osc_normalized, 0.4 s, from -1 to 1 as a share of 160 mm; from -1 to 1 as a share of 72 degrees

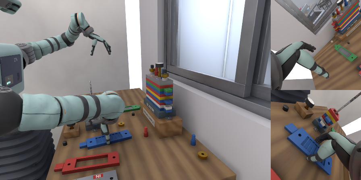R 466 -209 814, 0 0 -100, -12 99 0, 51, tips 13 8 105, 19 72 105, 5 72 105. L 496 168 1126, 0 0 -100, -100 0 0, 81, tips 13 10 103, 18 -89 104, 3 -90 105. Base. Camera 450 -800 1180, 23 93 -28, 97 -25 -5

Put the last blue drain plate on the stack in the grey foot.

[-0.010, 0.027, 0.218, 0.000, 0.001, 0.024, 0.07, -0.025, -0.178, 0.104, 0.007, 0.102, 0.030, 0.004, 0.096, 0.042, 0.000, 0.000, 0.000, 0.000, 0.000, 0.000, -1.00, 0.000, 0.000, 0.000, 0.000, 0.000, 0.000, 0.000, 0.000, 0.000, 0.000, 0.000, 0.000]
